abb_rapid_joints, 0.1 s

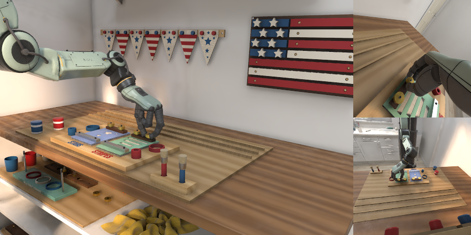R joints -29 13 75 -38 -83 86, 586 139 64, 3 -2 -100, 60 -80 3, 17, tips 19 37 148, 31 73 150, 8 74 149, -13 52 68. Torso joints 811. Base. Camera 192 -825 380, 45 86 -24, 89 -45 2
MoveAbsJ [-29.1,13.4,74.6,-38.4,-83.1,85.5], vmax, fine, tool0;
g_MoveTo 16.5;
Set_thumb [19.4,37.4,148.2];
Set_index [31.2,72.6,150.0];
Set_middle [8.3,73.6,149.4];
Set_ring [-13.4,51.6,67.8];
Set_torso [811.0];
Set_base [0.0,0.0,0.0];

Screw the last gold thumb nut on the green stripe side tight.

MoveAbsJ [-29.6,21.2,63.3,-37.4,-93.4,102.8], vmax, fine, tool0;
g_MoveTo 1.9;
Set_thumb [22.8,49.4,145.0];
Set_index [29.9,64.6,147.2];
Set_middle [8.1,67.9,147.1];
Set_ring [-13.4,51.7,67.9];
Set_base [-0.1,0.0,0.0];
